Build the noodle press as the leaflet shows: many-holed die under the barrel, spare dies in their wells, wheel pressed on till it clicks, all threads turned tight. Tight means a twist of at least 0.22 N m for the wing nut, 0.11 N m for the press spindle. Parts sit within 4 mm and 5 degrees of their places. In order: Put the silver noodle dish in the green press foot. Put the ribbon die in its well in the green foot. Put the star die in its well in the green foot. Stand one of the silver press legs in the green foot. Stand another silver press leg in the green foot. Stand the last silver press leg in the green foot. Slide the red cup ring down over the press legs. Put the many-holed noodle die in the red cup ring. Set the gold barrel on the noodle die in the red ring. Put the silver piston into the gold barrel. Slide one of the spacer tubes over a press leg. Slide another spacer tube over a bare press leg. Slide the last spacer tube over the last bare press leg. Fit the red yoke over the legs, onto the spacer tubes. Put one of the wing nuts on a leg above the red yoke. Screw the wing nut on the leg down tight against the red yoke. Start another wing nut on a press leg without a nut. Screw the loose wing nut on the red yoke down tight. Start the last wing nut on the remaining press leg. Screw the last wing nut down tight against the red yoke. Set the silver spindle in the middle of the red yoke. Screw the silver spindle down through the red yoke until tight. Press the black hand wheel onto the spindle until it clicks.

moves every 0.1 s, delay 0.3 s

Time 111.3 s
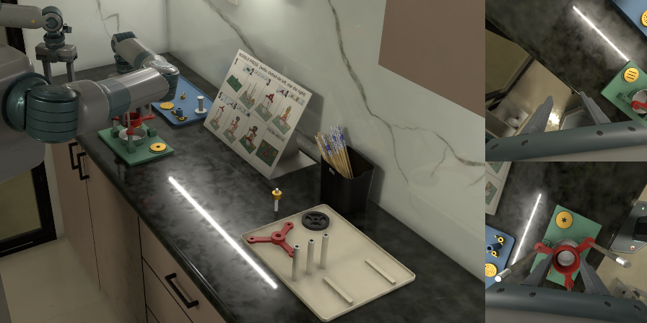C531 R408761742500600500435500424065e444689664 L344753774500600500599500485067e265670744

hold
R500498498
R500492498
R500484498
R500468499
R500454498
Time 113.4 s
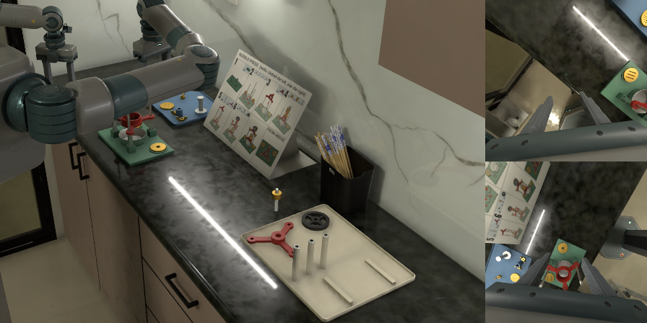C531 R436725721500600501435501424079e472672647 L344753774500600500599500485067e265670744

R555529455
R554531456
R552533457
R548533460
R542533465e516513458
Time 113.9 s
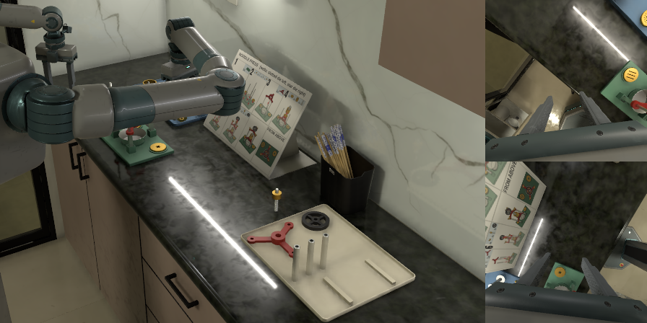C531 R459736703500600500435500424079e488679626 L344753774500600500599500485067e265670744

R532528473e510511471
R522523481e506508480
R513516488
R508511493
R504505496
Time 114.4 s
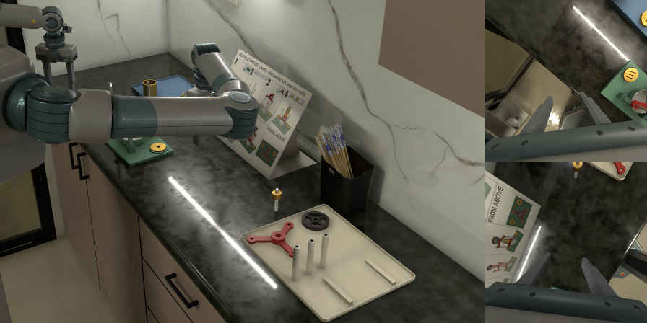C531 R476749690500600500435500424079e497685608 L344753774500600500599500485067e265670744

R502503497
hold
hold
hold
hold
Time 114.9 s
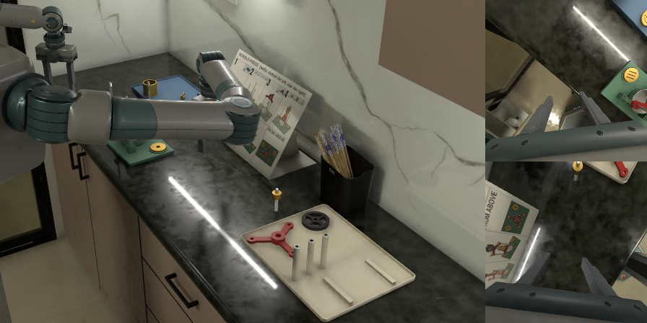C531 R479753687500600500435500424079e498687604 L344753774500600500599500485067e265670744

hold
R500499500
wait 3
R499499499 B500501499
B501507495
B504518486
B507531475
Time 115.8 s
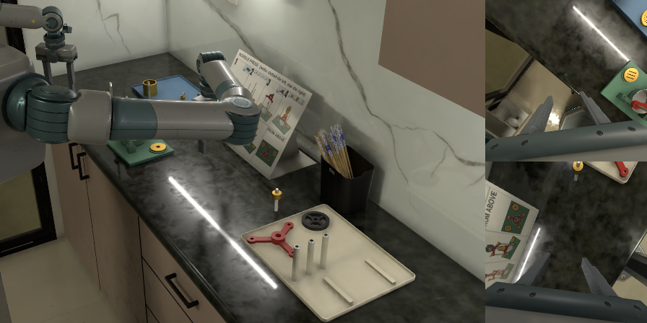C531 R479754687500600500435500424079e498687604 L344753774500600500599500485067e265670744

B510543465
B512553458
R498499501 B514559453
B515562450
B515562449
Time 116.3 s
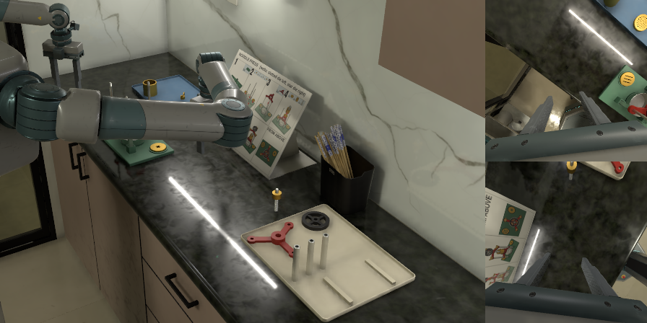C531 R478754687500600500430500428079e491687603 L349752783500600501598501479067e268670758

B514560451
B513554456
B511545463
B508534472
B504521483
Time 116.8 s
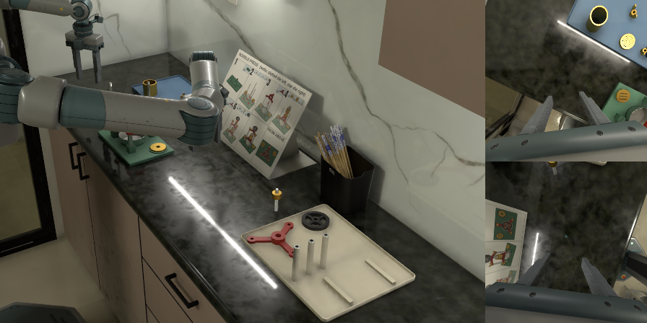C531 R473754688500600500419500442079e471687603 L363753805500600500592500462067e280670795

B501509493
hold
hold
hold
hold
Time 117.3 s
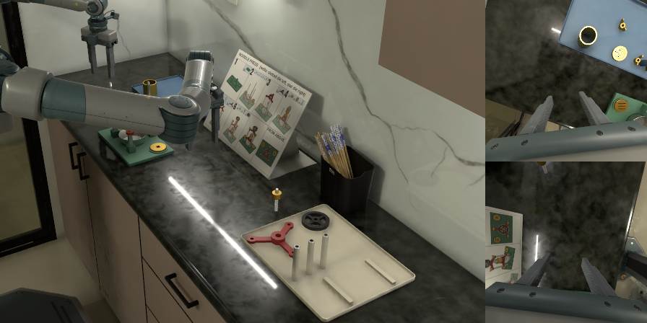C531 R471754689500600500414500449079e461687603 L372753816500600500589500454067e288670812

hold
hold
hold
hold
hold
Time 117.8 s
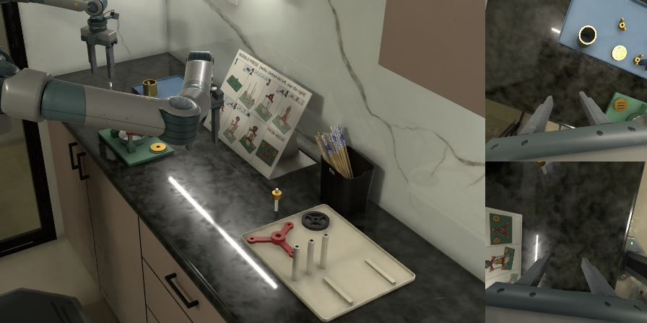C531 R471754689500600500414500449079e461687604 L372753815500600500589500454067e287670812

hold
L501499499
L506500498
L515501498
L531504497
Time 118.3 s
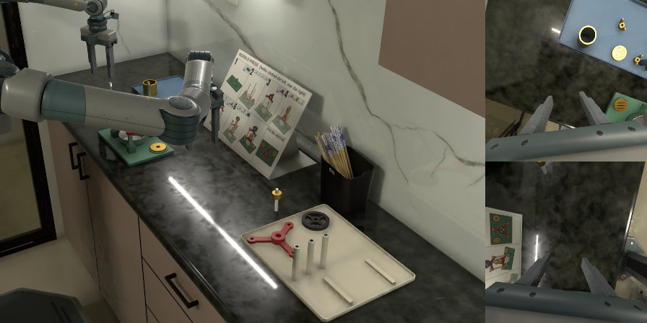C531 R471754689500600500414500449079e461687604 L372753815500600500589500454067e287670812

L548507496500500500503
L562511496
L570514495
L573516495
L574517494
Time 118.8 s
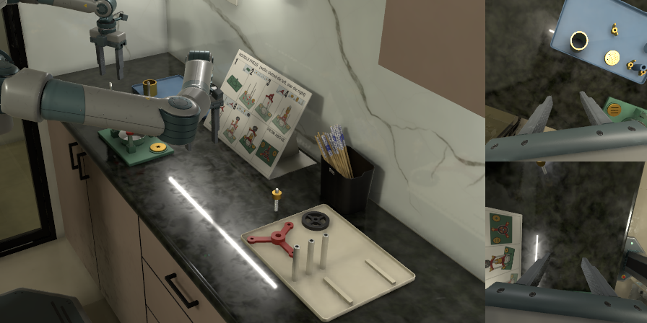C531 R471754689500600500414500449079e461687604 L382754815500600500589500454070e296671812

L574519494
L572521494
L565525495
L554527496
L536526498
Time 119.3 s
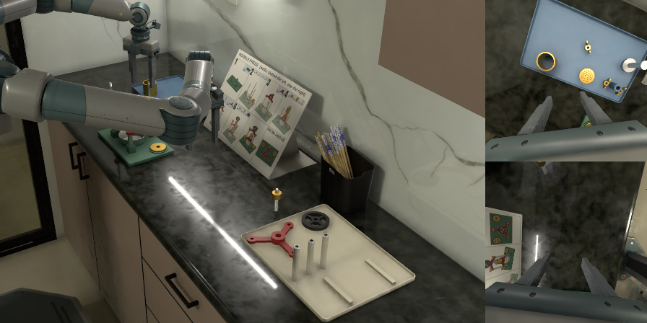C531 R471754689500600500414500449079e461687604 L412762813499600499589501454070e326676806

L520522499
L507516500
L501510500
L500506499
hold
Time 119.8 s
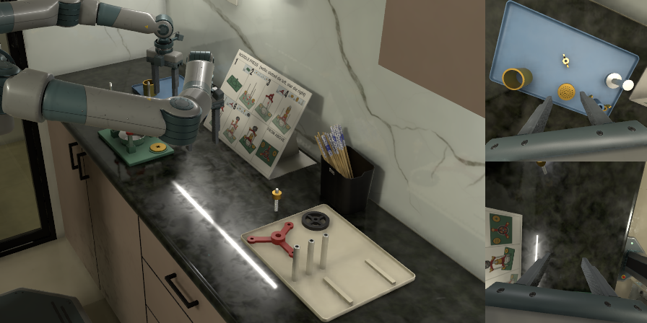C531 R471754689500600500414500449079e461687604 L430772812499600500589501454070e348684794

hold
L499500500
hold
hold
hold
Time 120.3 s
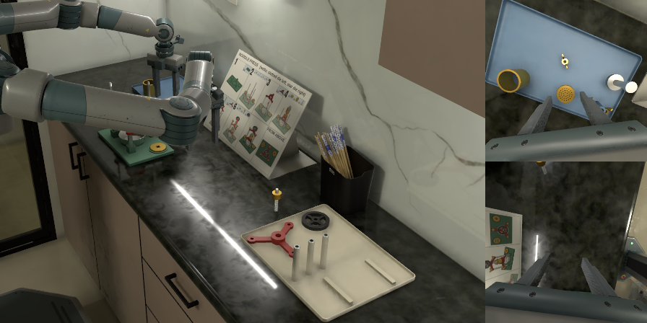C531 R471754689500600500414500449079e461687604 L430775812500600500589500454070e349686793

hold
hold
L498499499
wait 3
L498503499500500500497
L498509499500500500495
L498516499
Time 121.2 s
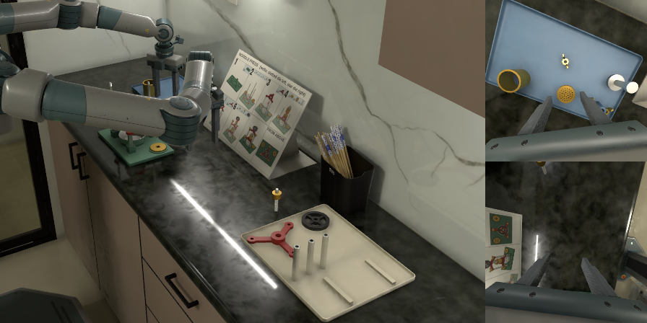C531 R471754689500600500414500449079e461687604 L430775812500600500589500454070e349686793

L498519499
L499516500
L499512500
hold
L499503499
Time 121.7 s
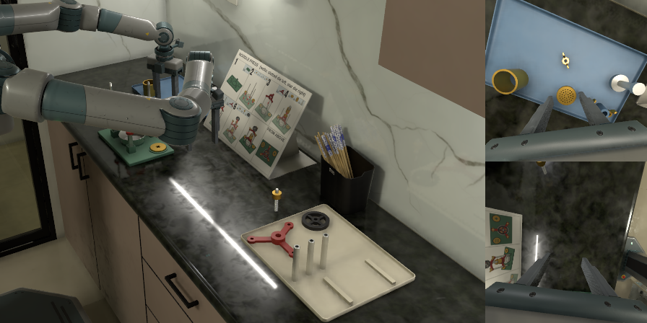C531 R471754689500600500414500449079e461687604 L430779812500600500589500454065e349688792

hold
L499499499500500500460
L499499499500500500460
L499498499500500500460
L499499499500500499490
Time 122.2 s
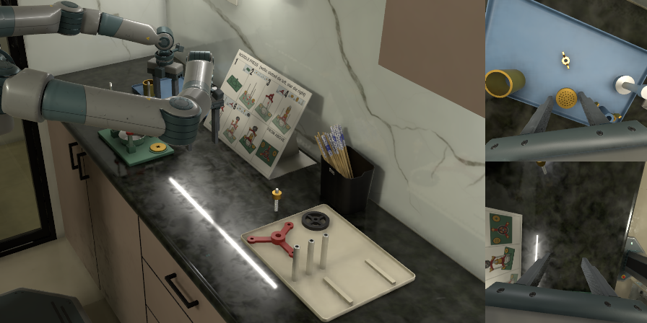C531 R471754689500600500414500449079e461687604 L430783813500600500589500454065e350690792

L499499499500500499490
L499499499500500500490
hold
L499499499500500500500
hold
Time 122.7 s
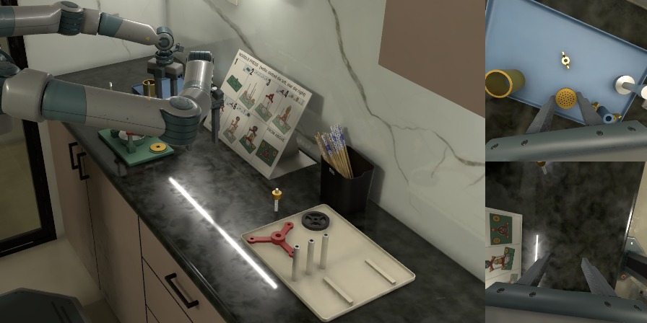C531 R471754689500600500414500449079e461687604 L430783813500600500589500454053e350690792

hold
hold
hold
hold
L498492499
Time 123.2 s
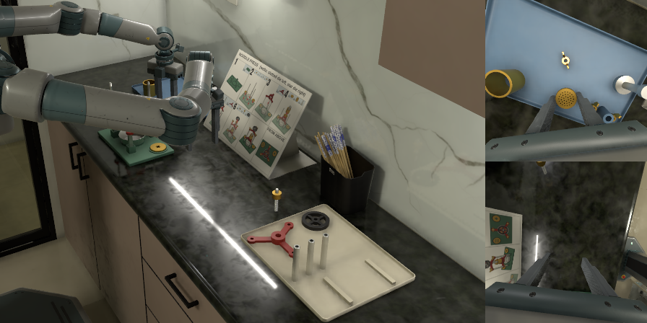C531 R471754689500600500414500449079e461687604 L430783813500600500589500454053e350690791

L497485498
L493478495
L486476489e485484513
L474474478e473482520
L464471467e464479524
L459466457e459478524
L459461450e464478520
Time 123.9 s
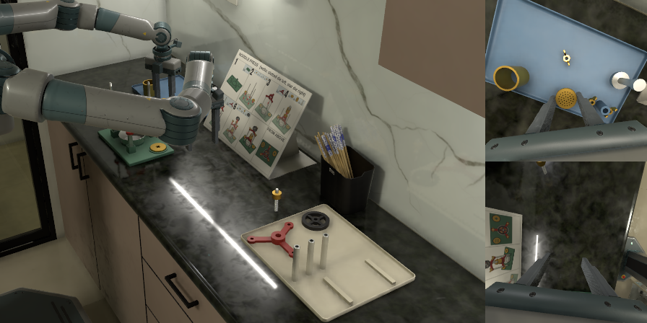C531 R471754689500600500414500449079e461687604 L427777811500600501589500454053e347687794

L463457445e472477515
L469454442
L476453440
L481452439
L486450439
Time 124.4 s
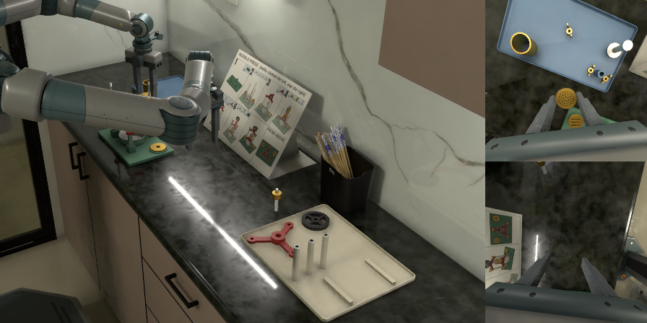C531 R471754689500600500414500449079e461687604 L413763793501600501589500454053e331677804

L490450438
L494450438
L498451437
L501455438e532475485
L504461441e535475482
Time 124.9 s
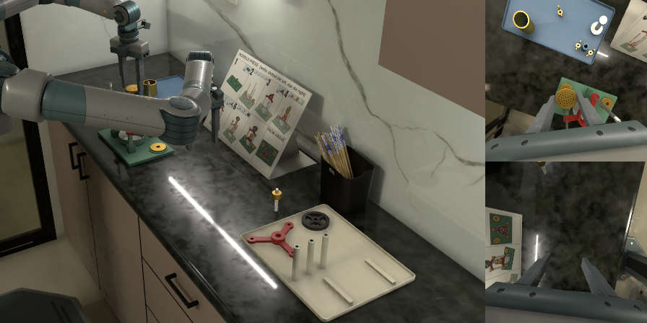C531 R471754689500600500414500449079e461687604 L406744769501600501589500454053e329668805

L505474451e532484483
L504491463e526495486
L502516477e518511491
L500537489e511523495
L500551496e505532499
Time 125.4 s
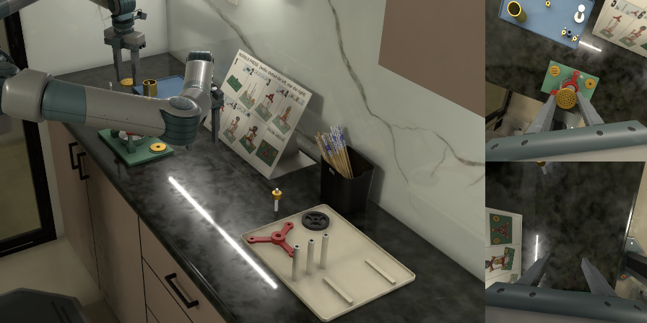C531 R471754688500600500414500449079e461687604 L408729746500600501589500454053e340658800

L500554499e503533499
L499545499
L498534499
L499521499
L499512499
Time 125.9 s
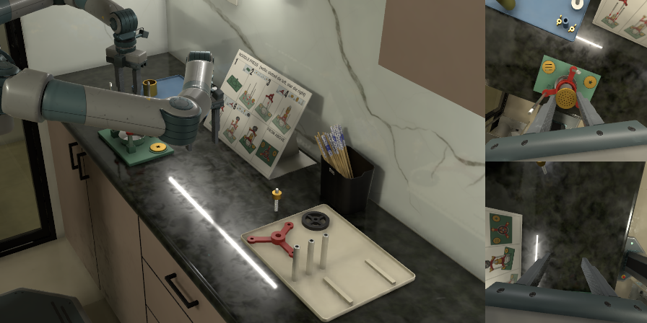C531 R471754689500600500414500449079e461687604 L408745742500600500589500454053e345666798

L499506500
L499503500
hold
hold
hold
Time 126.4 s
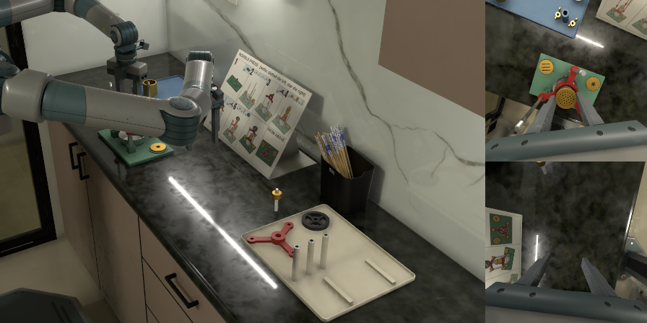C531 R471754688500600500414500449079e461687604 L408753742500600500589500454053e345672798

hold
L499501499
L499503500
L499505500
L499506500
L499506500
L499507500
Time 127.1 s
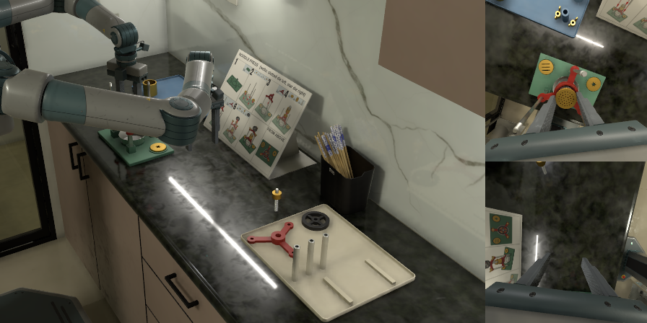C531 R471754688500600500414500449079e461687604 L408754742500600500589500454053e345672798

L499507500
L498507500
L498505499
hold
L499499500
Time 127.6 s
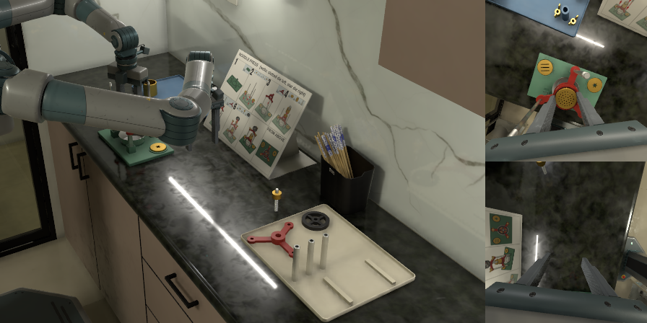C531 R471754689500600500414500449079e461687604 L408757743500600500589500454053e345674797

hold
L499499500
hold
hold
hold
L499499499500500500515
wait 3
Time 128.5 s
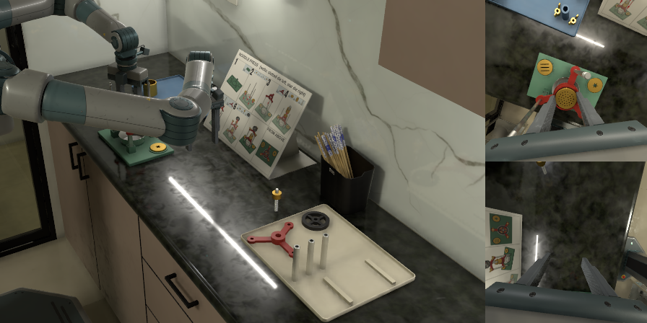C531 R471754688500600500414500449079e461687604 L408757743500600500589500454053e345675797

L498496500
L498490500
L499478500
L499462500
L499448499
L499436499
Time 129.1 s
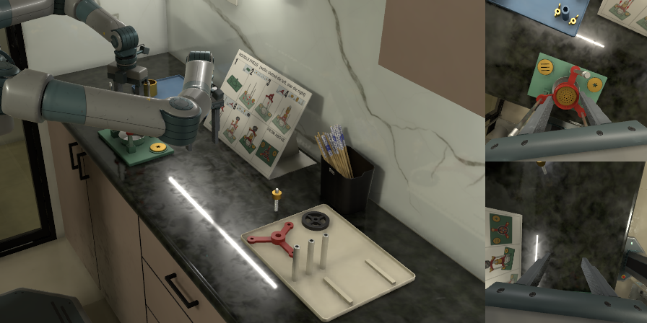C531 R471754689500600500414500449079e461687604 L408756742500600500589500454068e345674797

L499434502
L499438508500499500500
L499449519500498500500e490471503
L499465535500497500500
L500480551500496500500
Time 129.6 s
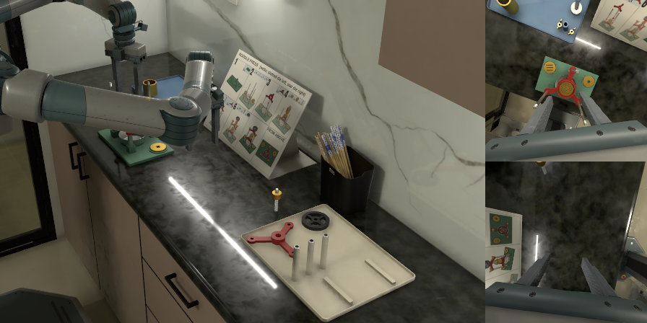C531 R471754688500600500414500449079e461687604 L408734743500600500589500454068e344663798

L500495563500495500500
L500505570500495500503
L500513573500495500500
L501518573501495500500
L501522572501495500500
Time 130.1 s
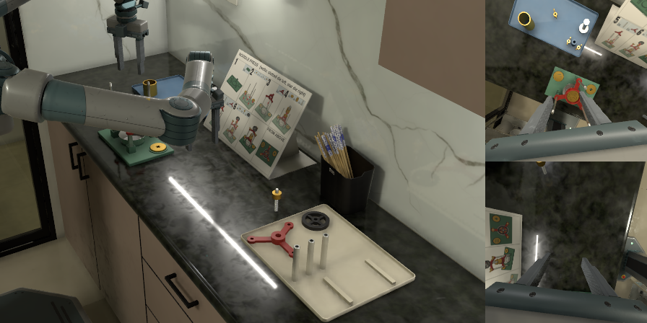C531 R471754688500600500414500449079e461687604 L409723760500600500591500458068e336656802

L501524571501495500500e488511505
L500526570501494500500e490513504
L501528569501494500500e494515502
L500530568501495499500e500517501
L501531568501495499500
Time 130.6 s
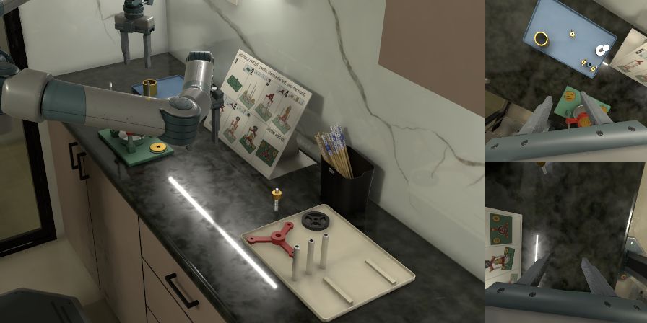C531 R471754689500600500414500449079e461687604 L409731789500600499594500465071e326662806

L501533567501495499500
L501534566502495500500
L501537564502495500500
L502537559502495500500
L501538550501496499500
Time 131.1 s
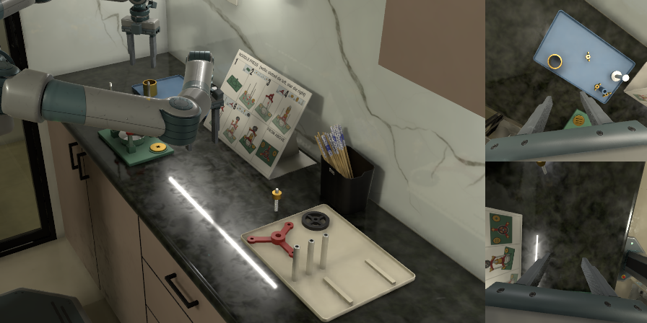C531 R471754689500600500414500449079e461687604 L410744817500600499596500472071e325667807

L501533538501497499500
L500527523
L501520511
L501512503
L501508499
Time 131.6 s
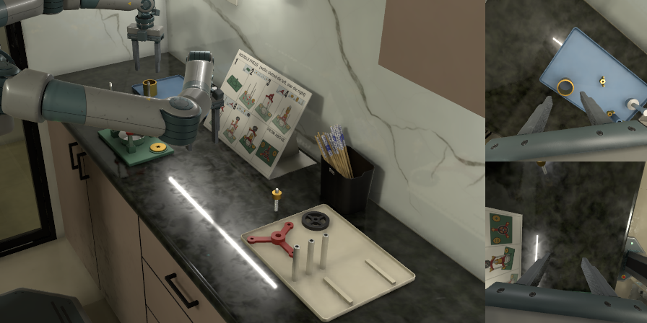C531 R471754689500600500414500449079e461687604 L410759839500600499597500477071e333676803

hold
hold
hold
L499499499
hold
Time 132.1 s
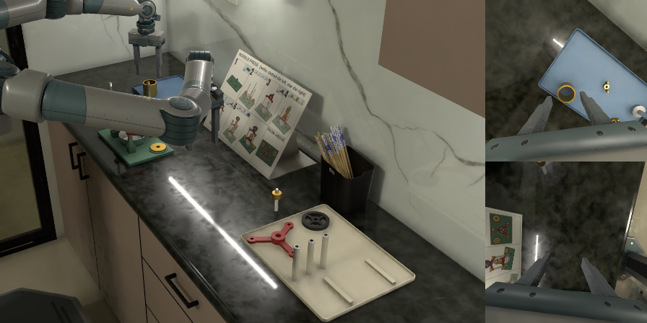C531 R471754689500600500414500449079e461687604 L410764841500600500597500478071e335680802

hold
L500506499501499500496
L500514498501499500495
L500525498
L499532499
L499530499
L499522499
L499512498
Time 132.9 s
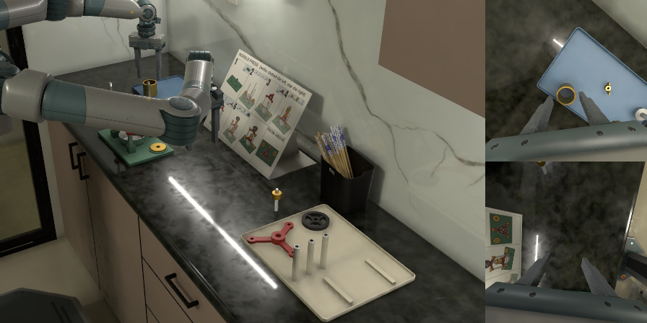C531 R471754689500600500414500449079e461687604 L411768841500600500598500479066e336682801

L499505499
hold
L499500499
hold
L499499498500500500460
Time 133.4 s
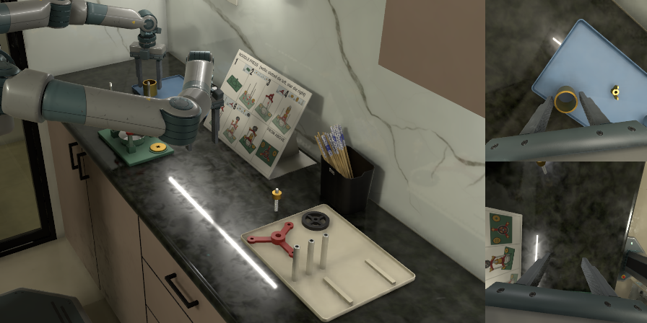C531 R471754689500600500414500449079e461687604 L411777841500600500598500479066e338687799

L499498498500500500460
L499498498500500500460
L499498498500500500490
L499498499500500500490
L499498499500500500490
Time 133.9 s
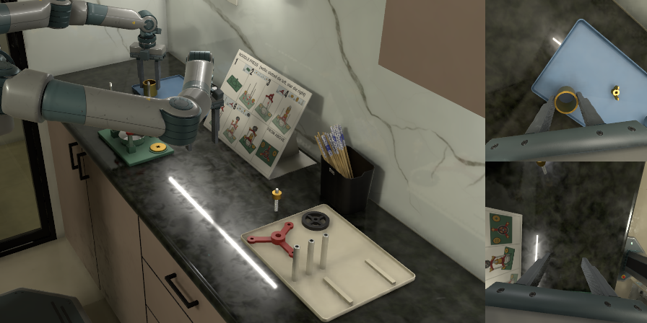C531 R471754689500600500414500449079e461687604 L411777841500600500598500479054e339687799

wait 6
L499498498
hold
hold
L499491498
L499483496
L498470490
L498460481
L497452466
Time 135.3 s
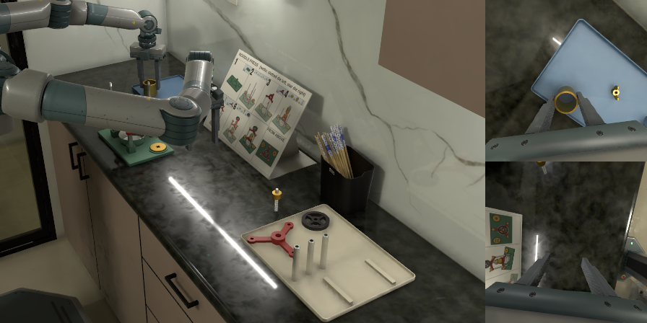C531 R471754689500600500414500449079e461687604 L411777841500600500598500479054e339687799

L497451452
L497452440
L497455435e485475508
Re500501503 L497457432e491476504
L496459431
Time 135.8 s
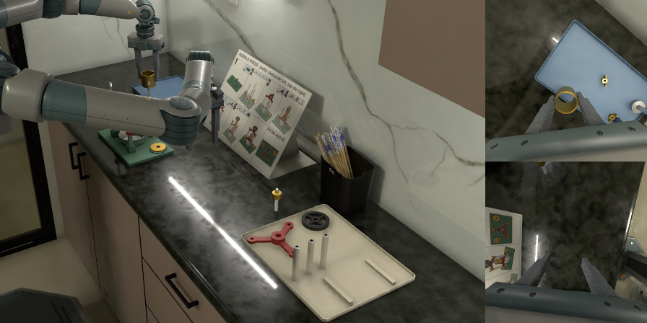C531 R471754689500600500414500449079e461687604 L410763832500600501598500479054e330678804

L497460429
L496462429
L497464429
L497465428
L497466427
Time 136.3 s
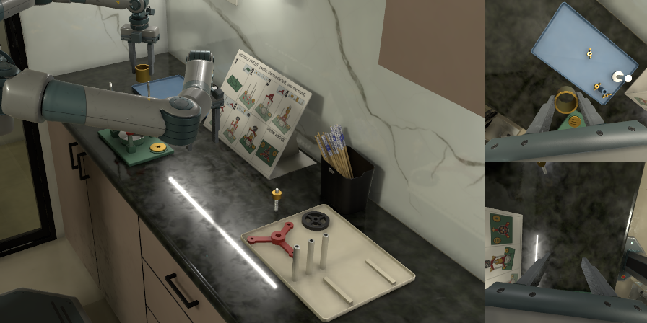C531 R471754689500600500414500449079e461687604 L410746806500600501598500479054e324669807

L497466427e522481491
L497467426
L497469426
L497473426
L497478429
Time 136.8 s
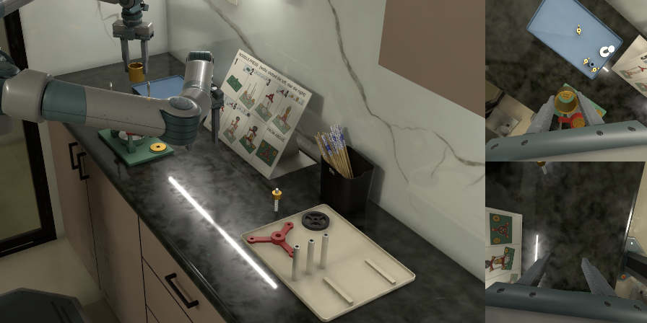C531 R471754689500600500414500449079e461687604 L409733778500600501598500479054e328662805

L497487439
L497499453
L497520470
L498539485e511522496
L498552494e506529499
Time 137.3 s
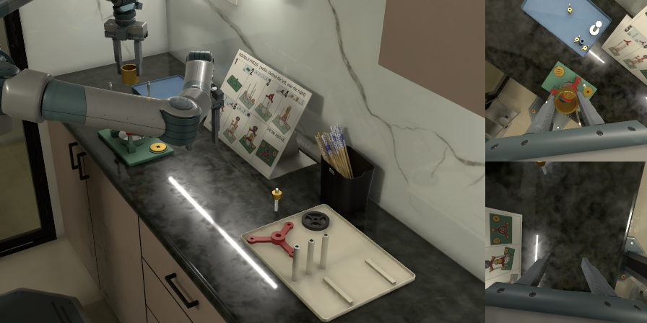C531 R471754689500600500414500449079e461687604 L408723750500600501598500479054e340655800

L499554498500501500500e505531499
L499546499e503527500
L499533500
L499521500
L498511500
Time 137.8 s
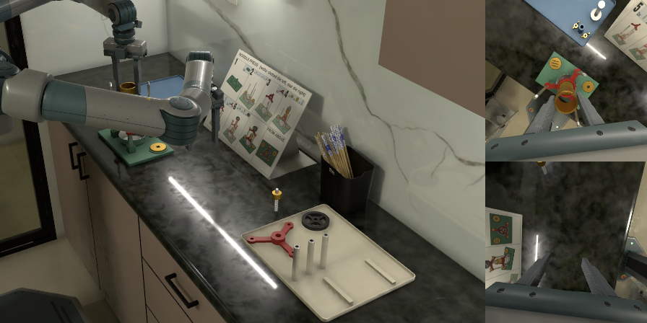C531 R471754689500600500414500449079e461687604 L408737742500600500598501478054e345663798

L498506499
hold
L499500499
hold
hold
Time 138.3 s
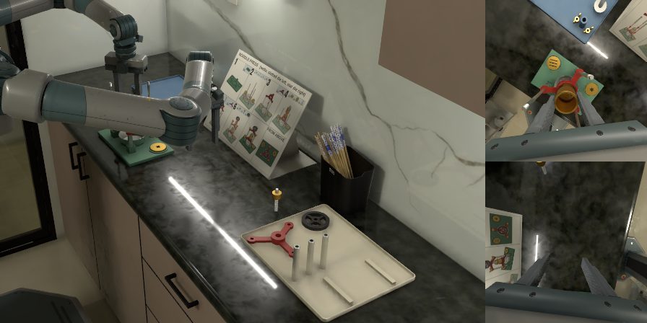C531 R471754688500600500414500449079e461687604 L408748742500600501598501478054e345669798

hold
L499499500
L499499501
hold
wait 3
L499500500
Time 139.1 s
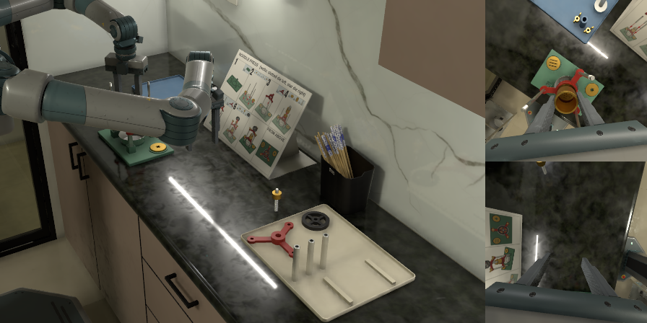C531 R471754689500600500414500449079e461687604 L408748743500600501598501478054e345669798

L499502500
L500504500499500499500
L500505500
L500506500
L499506500
L499506500
L499506500
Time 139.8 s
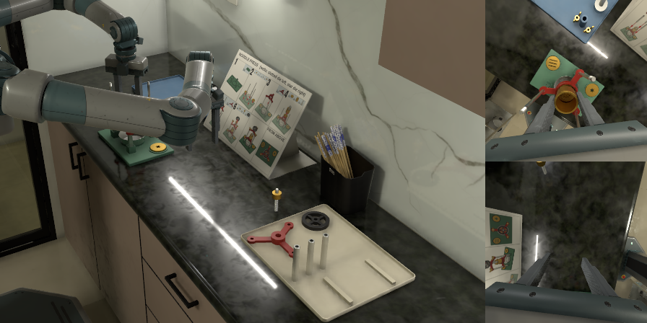C531 R471754689500600500414500449079e461687604 L408750743500600500598500478054e344670798

L499506500
L499506499
L499505499
L499498500
L499498500
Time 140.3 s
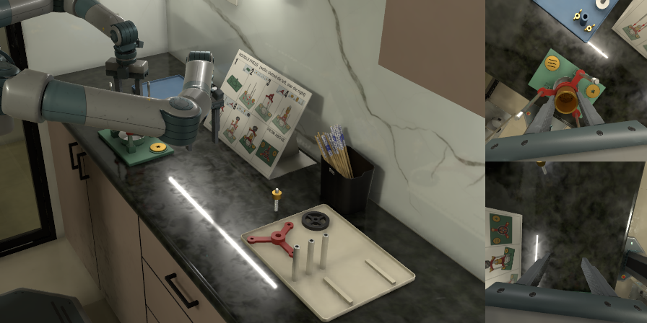C531 R471754689500600500414500449079e461687604 L408753743500600500598500478054e344672798

hold
hold
hold
hold
L499499499500500500514
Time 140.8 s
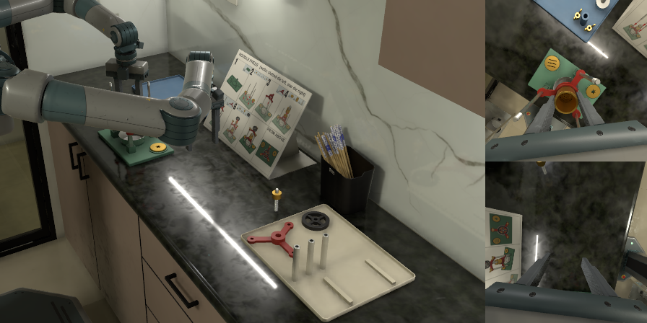C531 R471754689500600500414500449079e461687604 L408753743500600500598500478054e344673798

hold
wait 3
L499494500
L499487500
L499471500
L499456499
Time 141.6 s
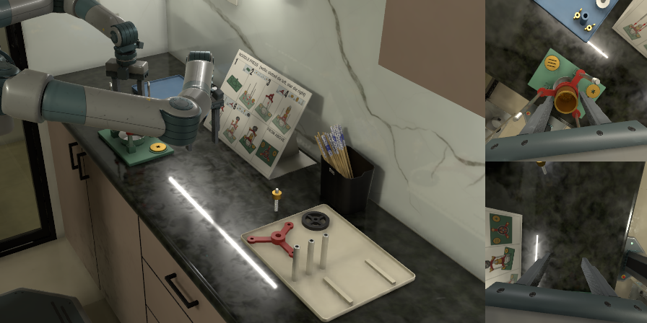C531 R471754688500600500414500449079e461687604 L408753743500600500598500478068e344673798

L499443499
L499436499501500500500
L504439506501501500500
L512448514502502500494
L524465526502504499500e505480495
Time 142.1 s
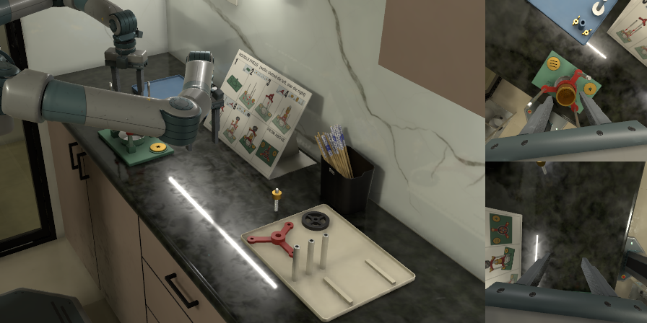C531 R471754689500600500414500449079e461687604 L408744743500600500598499478068e344666798

L536481538503505499495e508488494
L544497547504506498500
L548508552505506498494
L549518553505507498500
L549523553505507498495
